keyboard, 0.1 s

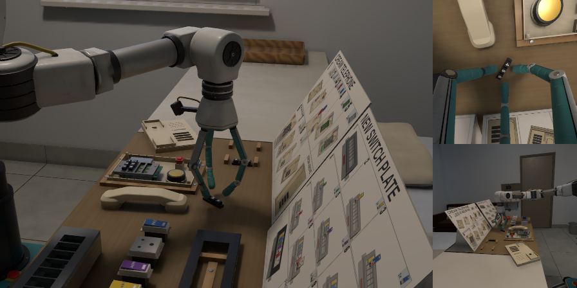R 7 481 877, 0 100 -1, 70 1 71, 32, tips 0 -22 200, 19 11 199, -19 11 199. Camera 1295, 1 40 92, 100 -2 0

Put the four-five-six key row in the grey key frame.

> d1 f3 x1 thumb 0 3 0 index -2 -2 0 middle 2 -1 0
